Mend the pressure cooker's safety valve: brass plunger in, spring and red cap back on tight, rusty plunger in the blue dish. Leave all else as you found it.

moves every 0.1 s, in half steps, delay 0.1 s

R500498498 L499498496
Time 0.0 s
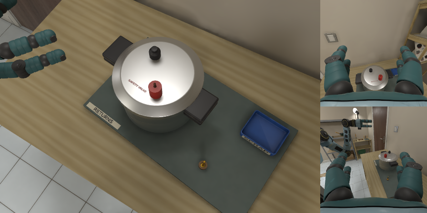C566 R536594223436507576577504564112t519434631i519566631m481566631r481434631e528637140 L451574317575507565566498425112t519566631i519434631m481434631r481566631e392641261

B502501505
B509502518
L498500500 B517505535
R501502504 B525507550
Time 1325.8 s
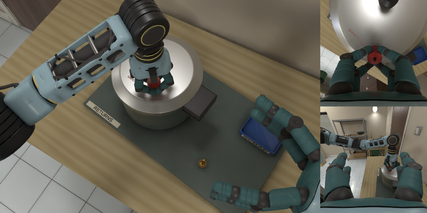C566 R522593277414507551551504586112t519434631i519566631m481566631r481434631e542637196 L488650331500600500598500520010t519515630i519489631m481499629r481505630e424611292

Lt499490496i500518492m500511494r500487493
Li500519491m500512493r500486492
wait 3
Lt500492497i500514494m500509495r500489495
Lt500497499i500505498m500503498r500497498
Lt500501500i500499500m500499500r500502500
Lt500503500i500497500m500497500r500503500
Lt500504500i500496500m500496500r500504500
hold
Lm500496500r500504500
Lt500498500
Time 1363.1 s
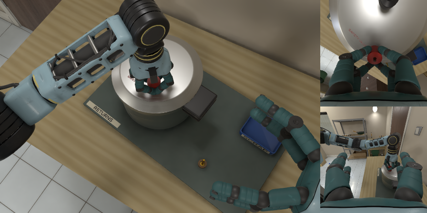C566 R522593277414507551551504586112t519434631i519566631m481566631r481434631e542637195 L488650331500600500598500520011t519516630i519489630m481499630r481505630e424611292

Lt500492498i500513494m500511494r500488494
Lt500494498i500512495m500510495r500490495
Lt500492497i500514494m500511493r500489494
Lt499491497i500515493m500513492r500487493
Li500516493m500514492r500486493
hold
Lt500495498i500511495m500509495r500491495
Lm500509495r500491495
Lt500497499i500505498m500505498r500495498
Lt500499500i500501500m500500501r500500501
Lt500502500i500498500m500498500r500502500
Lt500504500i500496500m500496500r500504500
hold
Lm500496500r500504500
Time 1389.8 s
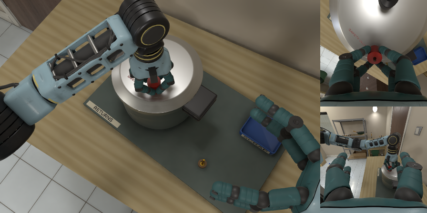C566 R522593277414507551551504586112t519434631i519566631m481566631r481434631e542637195 L488649332500600500598500520016t519518631i519486631m481495631r481509632e424611292

Lt500492498i500512495m500510495r500490495
Lt500491497i500514494m500513493r500488493
Lm500512494r500488494
Li500513495m500508496r500491496
Lm500508496r500491496
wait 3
Lt500495499i500510497m500506497r500493497
Lt500498500i500503499m500502499r500498499
Lt500501500i500499500m500499500r500501500
Lt500503500i500497500m500497500r500503500
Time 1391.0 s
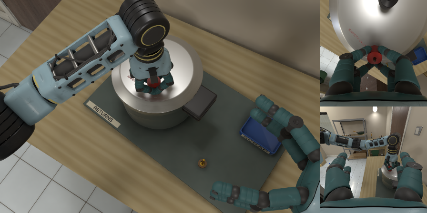C566 R522593277414507551551504586112t519434631i519566631m481566631r481434631e542637195 L488650331500600500598500520015t519517631i519487631m481498630r481506630e424611292

Lt500504500i500497500m500496500r500504500
hold
Lt500501499i500498499
Lt500497499m500498500r500502500
Lt500495500
Lt500496500
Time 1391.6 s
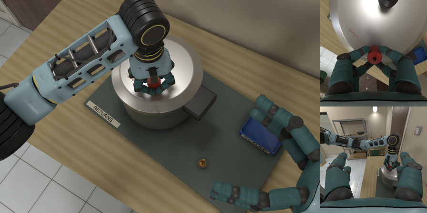C566 R522593277414507551551504586112t519434631i519566631m481566631r481434631e542637195 L488650332500600500598500520019t519519630i519484631m481494629r481509630e424611292

Lr500501500
hold
Lt499501501i500504501m500501502r500499502
hold
Lm500502501r500497501
Li500503500r500495500
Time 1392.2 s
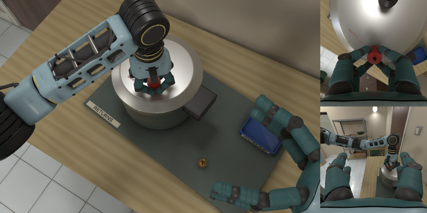C566 R522593277414507551551504586112t519434631i519566631m481566631r481434631e542637195 L488649332500600500598500520016t518518631i519486632m481494631r481509632e424611292

Lt500496499i500505498m500504498r500495498
Lt500492497i500511495m500510495r500489495
Lt500488495i500517492m500516491r500483491
Lt500492497i500512495m500512494r500488494
Li500512495m500507497r500492496
Lm500508496r500492495
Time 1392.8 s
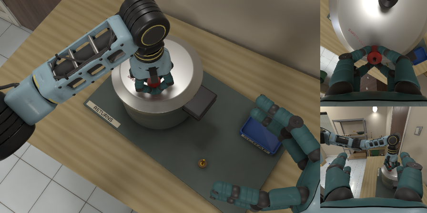C566 R522593277414507551551504586112t519434631i519566631m481566631r481434631e542637195 L488650332500600500598500520012t519516630i519488631m481499629r481505629e424611292

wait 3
Lt500495498i500509496m500506497r500494497
Lt500498499i500503499m500502499r500498499
Lt500501500i500499500m500499500r500501500
Lt500503500i500497500m500496500r500503500
Lt500503500i500497500m500496500r500504500
Lr500503500
Li500498500
Lt500498500r500502500
Lt500496500m500499500
hold
hold
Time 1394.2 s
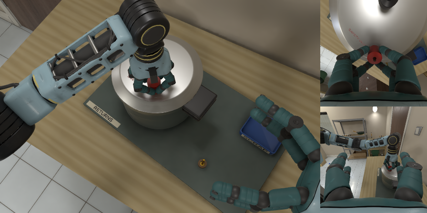C566 R522593277414507551551504586112t519434631i519566631m481566631r481434631e542637195 L488650332500600500598500520018t519517631i519483631m481494629r481510629e424611292

hold
Lt500501500i500504500m500501502r500500502
Lr500499502
Li500504500
Li500500501m500502500r500496500
Lt500501500i500499500r500495500
Li500502499r500498499
Lt500496499i500509497m500508497r500493497
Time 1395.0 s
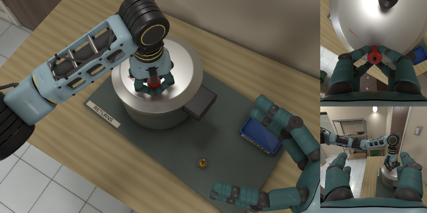C566 R522593277414507551551504586112t519434631i519566631m481566631r481434631e542637195 L488649332500600500598500520017t519519631i519486631m481494631r481509631e424611292

Lt500491498i500514495m500513494r500488494
Li500513495
Li500512495m500512494r500487494
Lt499493498i500513495m500510495r500489495
Lm500509495r500490495
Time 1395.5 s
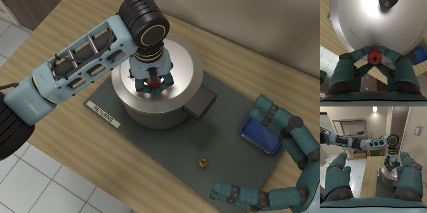C566 R522593277414507551551504586112t519434631i519566631m481566631r481434631e542637195 L488650331500600500598500520014t519517631i519487631m481498630r481506630e424611292

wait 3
Lt500495498i500509496m500507496r500493496
Lt500498500i500503499m500502499r500497499
Lt500501500i500499500m500499500r500501500
Lt500503500i500497500m500497500r500503500
Lt500504500i500496500m500496500r500505500
Lr500504500
Lm500497500
Lt500498500m500498500r500502500
Lt500496500m500498500
